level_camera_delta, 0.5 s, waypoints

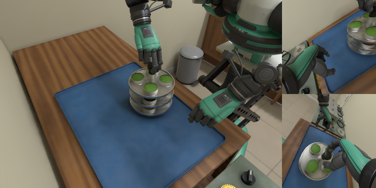R 36 384 550, 1 100 2, 33 2 -95, 41, tips 15 19 124, 24 75 125, 7 75 125, -10 40 61, -22 39 57. L 188 475 387, -10 97 23, 89 -1 45, 31, tips 15 -15 124, 15 -79 125, 6 -43 74, -9 -40 66, -21 -39 60. Camera 1410, -1 69 72, 100 1 0

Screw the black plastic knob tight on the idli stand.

R502499499498402499480t500511500i500488500m500489500r500500505l500500502 L500500500500500500501t500500500i500500500m500500500r500500500l500500500
